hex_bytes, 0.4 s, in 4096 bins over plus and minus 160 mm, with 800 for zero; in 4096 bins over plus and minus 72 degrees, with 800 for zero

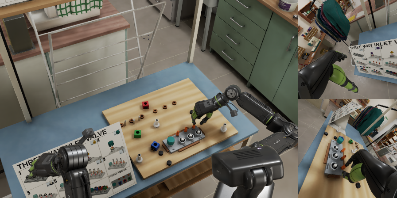R 277 1209 981, -17 99 -2, -97 -17 -15, 10, tips 15 30 124, 15 65 125, 6 44 74, -10 40 66, -21 39 60. L -258 916 517, 0 100 0, 91 0 -42, 96, tips 15 12 123, 21 -106 124, 4 -106 125, -13 -107 122, -28 -104 102. Base. Camera 1287, 3 73 68, 100 -3 0

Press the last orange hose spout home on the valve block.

7E4842718800800800E6A8008008008008008008008008008008008008008008008187EF805800800800000800800800800800800800800800800800800800800800800800800
